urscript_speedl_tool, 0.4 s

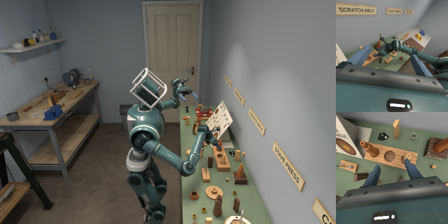R 334 902 1242, 53 81 23, 40 -1 -92, 67. L 154 594 1402, 50 35 -79, -82 -12 -56, 110. Base. Camera 1076, -1 45 89, 100 2 0

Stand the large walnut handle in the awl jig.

speedl(in_tool([-0.092, 0.186, -0.102, -0.24, -0.02, 0.33]), a=5) # right
rq_move(99) # right
speedl(in_tool([0.000, 0.000, 0.000, 0.00, 0.00, 0.00]), a=5) # left
rq_move(0) # left
set_base([0.000, 0.000, 0.000])
